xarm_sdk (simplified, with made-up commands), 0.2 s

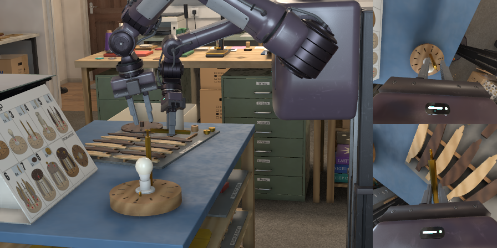R 458 -415 74, -1 40 -92, 37 -85 -37, 14. L 473 -32 209, -17 -9 -98, -98 -12 18, 27. Base. Camera 171 1512 574, 12 -96 -24, -99 -11 -4
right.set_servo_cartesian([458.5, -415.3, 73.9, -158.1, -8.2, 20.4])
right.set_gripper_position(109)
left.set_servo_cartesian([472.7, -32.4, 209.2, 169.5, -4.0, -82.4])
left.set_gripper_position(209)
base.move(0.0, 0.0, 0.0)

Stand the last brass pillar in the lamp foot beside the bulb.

right.set_servo_cartesian([464.6, -363.7, 79.1, -153.3, -15.5, 28.9])
right.set_gripper_position(1)
left.set_servo_cartesian([481.4, -44.8, 207.1, 163.0, -3.8, -67.4])
base.move(0.0, -0.1, 0.0)
